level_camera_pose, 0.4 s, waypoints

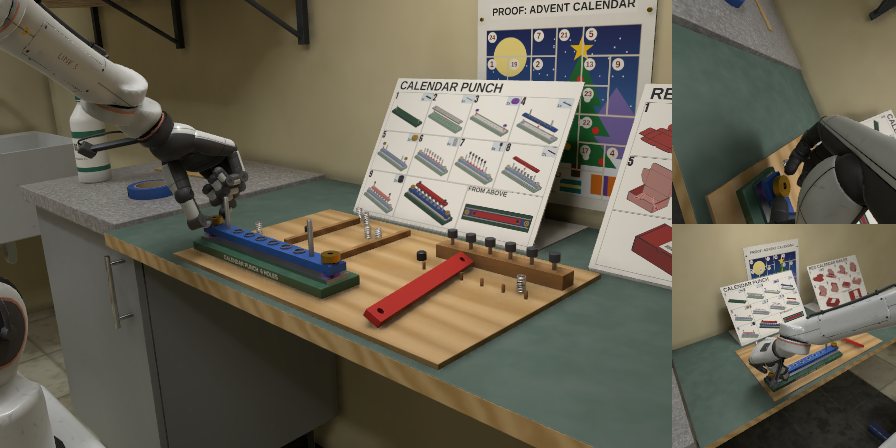R -222 316 1129, 35 93 -10, 36 -3 93, 20, tips 24 37 154, 24 95 156, 9 61 105, -14 57 93, -30 55 84. Base. Camera 1229, -1 28 96, 100 5 0
R445579532535593490536497593020t500500500i500500500m500500500r500500500l500500500 B500500500

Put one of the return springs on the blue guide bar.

R447565535527596495529497596013t500506499i501493499m500500499r500501499l501500499
